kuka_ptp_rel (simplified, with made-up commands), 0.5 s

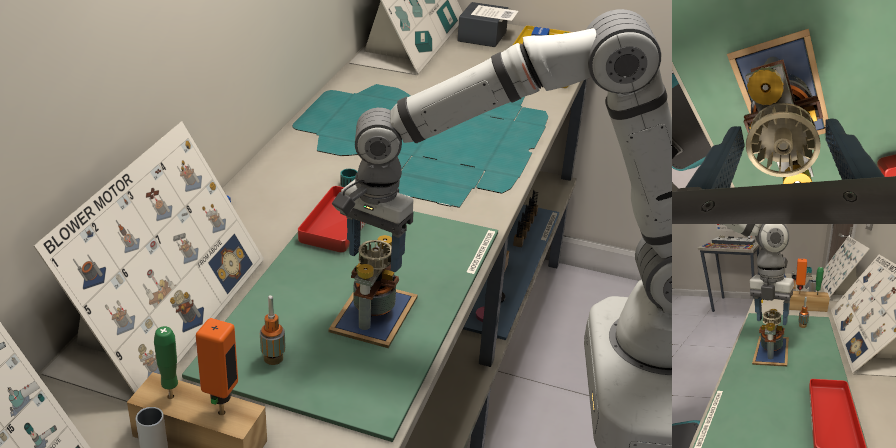R joints -5 16 103 0 60 -60, 549 39 136, 0 0 -100, 90 -43 0, 70. Torso joints 344. Camera 421 1345 1067, 12 -82 -55, -99 -14 0

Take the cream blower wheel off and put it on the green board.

PTP_REL {A1 -0.03, A2 -0.01, A3 0.22, A4 -0.01, A5 -0.14, A6 0.03}
GRIP(30.0)
